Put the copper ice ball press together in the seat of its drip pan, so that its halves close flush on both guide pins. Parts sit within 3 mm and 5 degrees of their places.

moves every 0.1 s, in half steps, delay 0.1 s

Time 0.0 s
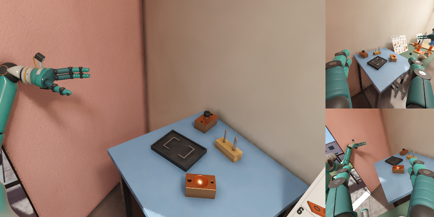C534 R526594297469509595593525528126t500425646i512574647m488574647e529648199 L427595427599507487488496401126t500575645i512426647m488426647e357640379

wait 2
B502500498
B504500495
B507500492
B508500491
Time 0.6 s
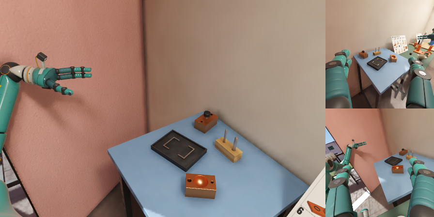C534 R528594296470509595593525527126t500425646i512574647m488574647e529648198 L430595427599507486486496401126t500575645i512426647m488426647e359640381

B509500490
B509500489
B510500488
B510500489
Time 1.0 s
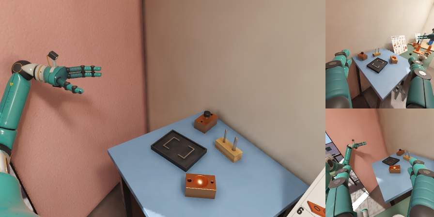C534 R532594295473509596594525524126t500425646i512574647m488574647e530648197 L438595430598507483483496402126t500575645i512426647m488426647e366640386

B509500490
B507500491
B506500493
B504500495
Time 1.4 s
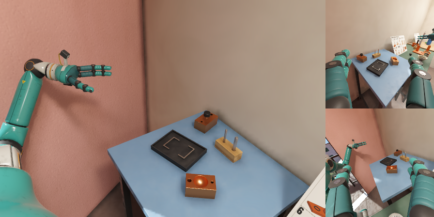C534 R535594295476509597595525521126t500425646i512574647m488574647e531648197 L445595431598507480480496402126t500575645i512426647m488426647e372640389

B502500497
hold
hold
hold
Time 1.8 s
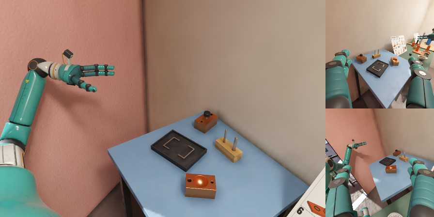C534 R536594294476509597595525521126t500425646i512574647m488574647e531648196 L446595432598507480480496402126t500575645i512426647m488426647e373640390

hold
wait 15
L522512495484502509500t500495500i500505500m500505500
L546524490464504517500t500488500i500512500m500512500
L565532484451506523500t500488500i500512500m500512500
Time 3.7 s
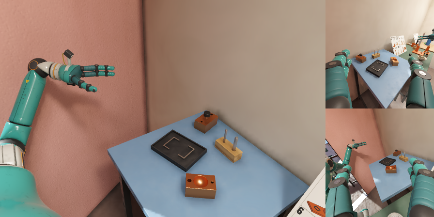C534 R536594294476509597595525521126t500425646i512574647m488574647e531648196 L449596431597509478479487403125t500572646i512429647m488429647e373639391

L574536480444506529500t500490500i500511500m500511500
L580538474440504535500t500493500i500511500m500511500
L579536470440502537500t500495500i500511500m500511500
L578534466441500539500t500495500i500510500m500510500
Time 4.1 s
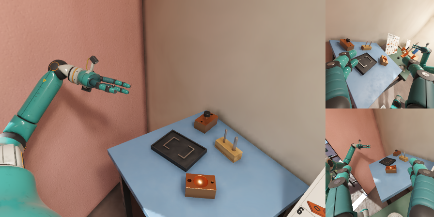C534 R536594294476509597595525521126t500425646i512574647m488574647e531648196 L465604426593520468484444419097t500559646i512445647m488445647e374632395

L578532463443498540500t500494500i500504500m500504500
L577530459445494543500t500492500i500503500m500503500
L575528455448492547500t500501500i500502500m500502500
L572526452450490547500t500493500i500510499m500510499
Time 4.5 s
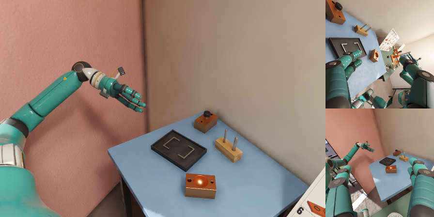C534 R536594294476509597595525521126t500425646i512574647m488574647e531648196 L482612417585533459508414449083t500551646i512451647m488451647e377621402

L571524451452488548500t500497500i500501500m500501500
L570522449453484550500t500493500i500504500m500504500
L566522448457480552500t500500499i500496500m500496500
L562522446461476553500
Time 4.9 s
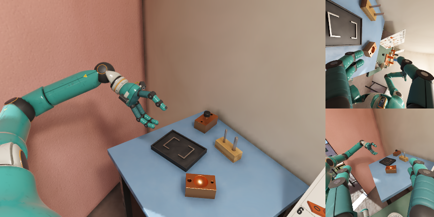C534 R536594294476509597595525521126t500425646i512574647m488574647e531648196 L497618406575546452545412484074t500547646i512456647m488456647e386605410

L559522446464472554500
L554520447467468554500
L552522446470466554500
L547524445474462553500
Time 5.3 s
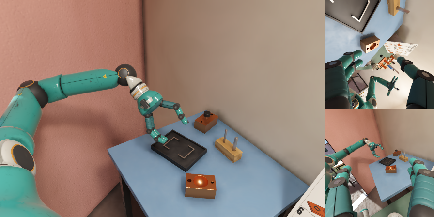C534 R536594294476509597595525521126t500425646i512574647m488574647e531648196 L509623394562562452576437517079t500549645i512453646m488453646e401598414

L546524446478456552500
L541524450481452549500
L538526452485448547500
L534528456488444544500
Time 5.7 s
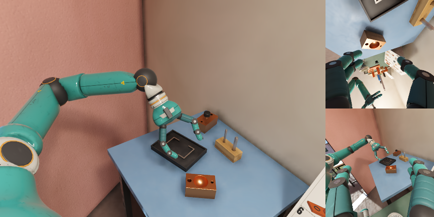C534 R536594294476509597595525521126t500425646i512574647m488574647e531648196 L518629383550577460582473550079t500549645i512453646m488453646e417597416

L529528457491442542500
L526530463494438536500
L523534468497436531500
L521536472501434526500
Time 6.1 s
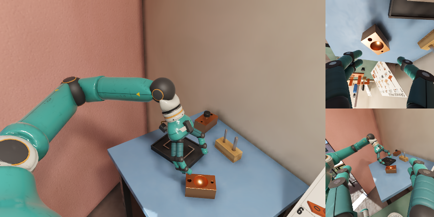C534 R536594294476509597595525521126t500425646i512574647m488574647e531648196 L524636375540588475557497582079t500549645i512453646m488453646e432597414

L519534479503434519500
L516530484503442513500
L509524489504456507500
L505512493503476503500
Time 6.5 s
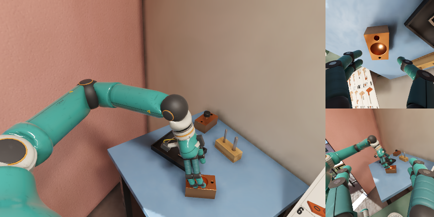C534 R536594294476509597595525521126t500425646i512574647m488574647e531648196 L527643371535593494517500599079t500549645i512453646m488453646e443598411

hold
hold
hold
L497514500498500501500t500494500i500505500m500505500
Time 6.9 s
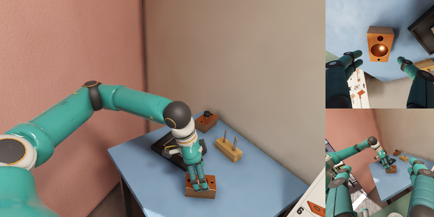C534 R536594294476509597595525521126t500425646i512574647m488574647e531648196 L527644370535594497510500599079t500549645i512453646m488453646e444598411

L496528498
L497536500i500505500m500505500
L500536500t500494500i500505500m500505500
L500538500t500499500i500501500m500501500
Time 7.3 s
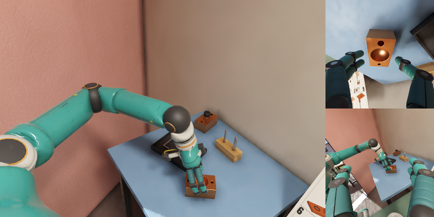C534 R536594294476509597595525521126t500425646i512574647m488574647e531648196 L527650370534594496510500600068t500543645i512458646m488458646e443602411

L500532500
L500520500
hold
L500500500
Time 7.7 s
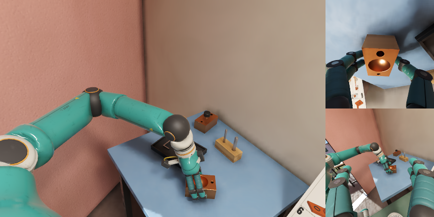C534 R536594294476509597595525521126t500425646i512574647m488574647e531648196 L527655370534594496510500600066t500542645i512459646m488459646e443604411

hold
Lt500496500i500504500m500504500
Lt500495500i500505500m500505500
Lt500495500i500505500m500505500
Lt500495500i500505500m500505500
Lt500495500i500505500m500505500
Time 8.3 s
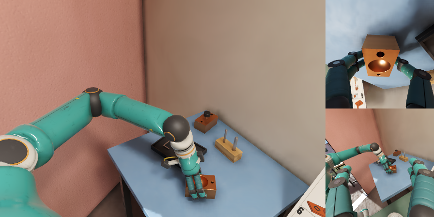C534 R536594294476509597595525521126t500425646i512574647m488574647e531648196 L527655370534594496510500599056t500537645i512464646m488464646e442604411

Lt500495500i500505500m500505500
Li500503500m500503500
Lt500487497i500510498m500510498
Lt500477494i500517496m500517496
Lt500475492i500520495m500520495
L500496500t500474492i500521495m500521495
L498474504500502500500
L496450511500506500500
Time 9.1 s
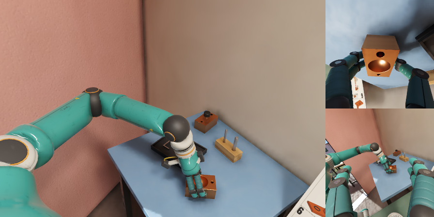C534 R536594294476509597595525521126t500425646i512574647m488574647e531648196 L526655370534594496510501599050t500533645i512466646m488466646e442603411

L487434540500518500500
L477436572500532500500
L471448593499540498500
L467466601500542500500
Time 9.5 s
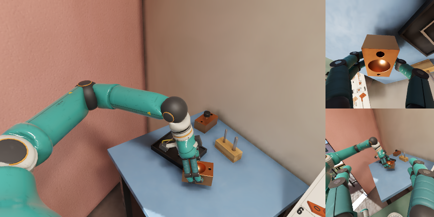C534 R536594294476509597595525521126t500425646i512574647m488574647e531648196 L523643381533594491527500596050t500533645i512466646m488466646e433596414

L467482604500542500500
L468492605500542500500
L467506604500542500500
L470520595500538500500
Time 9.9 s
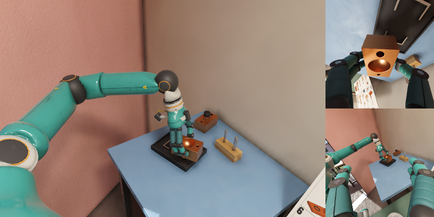C534 R536594294476509597595525521126t500425646i512574647m488574647e531648196 L517639403529594480555501584044t500530644i512468646m488470646e425595415

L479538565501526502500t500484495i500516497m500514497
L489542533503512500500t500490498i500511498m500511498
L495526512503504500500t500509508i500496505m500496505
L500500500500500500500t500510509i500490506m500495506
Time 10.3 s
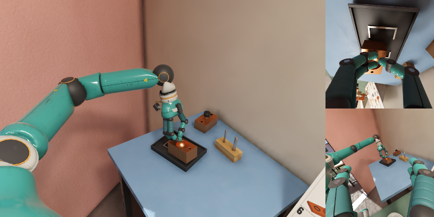C534 R536594294476509597595525521126t500425646i512574647m488574647e531648196 L513645415526594476567501574000t500504637i512490641m488492641e425598415

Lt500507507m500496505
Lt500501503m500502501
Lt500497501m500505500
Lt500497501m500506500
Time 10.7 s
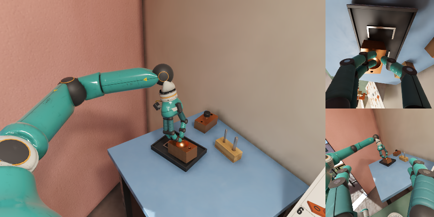C534 R536594294476509597595525521126t500425646i512574647m488574647e531648196 L513644415526593476567501574007t500510645i512485645m488487647e425597415

Lt500501501i500501501m500499500
L498502494497502503500t500516500i500492501m500488500
L498494491493504501500t500525499i500481501m500480500
L501486489492506499500t500532498i500471500m500478500
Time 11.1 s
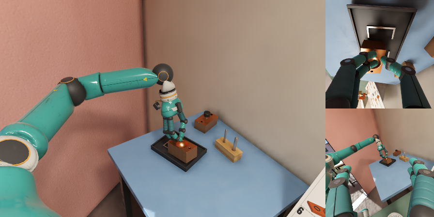C534 R536594294476509597595525521126t500425646i512574647m488574647e531648196 L513644415525593474568502573017t500518646i512483646m488484647e425597415

L504484486490506498500t500528499i500464498m500474500
L504488483490506498500t500516500i500467496m500480499
L504492483490506498500t500507501i500482499
L504494483493506498500i500501501
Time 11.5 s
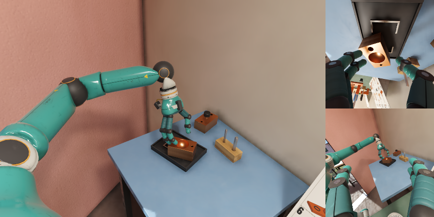C534 R536594294476509597595525521126t500425646i512574647m488574647e531648196 L514641411525591467571506570080t500548645i512445644m488456647e426598415

L503496485493504498500i500509502m500498500
L503498485493504498500i500509501
L503500487493504498500i500505501
L502500490494504500500
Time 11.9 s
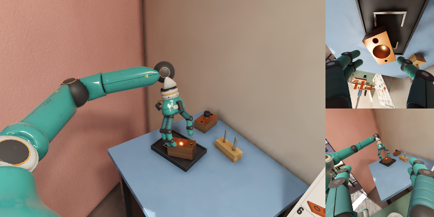C534 R536594294476509597595525521126t500425646i512574647m488574647e531648196 L514640408525589461574508567080t500549646i512451646m488453646e427599415

L502502490
Li500501500
L500502497499500498500
hold
